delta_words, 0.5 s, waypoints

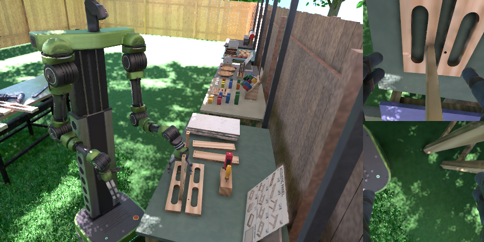R -343 1037 1068, 31 94 -16, 48 -29 -83, 126, tips 0 -75 146, 12 74 147, -12 74 147. L 44 919 1132, -3 97 -26, 99 0 -11, 104, tips 0 61 146, 12 -60 147, -12 -60 147. Base. Camera 1867, 3 46 89, 100 -6 0

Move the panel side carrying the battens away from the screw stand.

R right 0 tipaway 0 L left 8 down 108 away 65 tipaway 15 tipright 2 close 1t500500500i500500500m500500500 B500500500
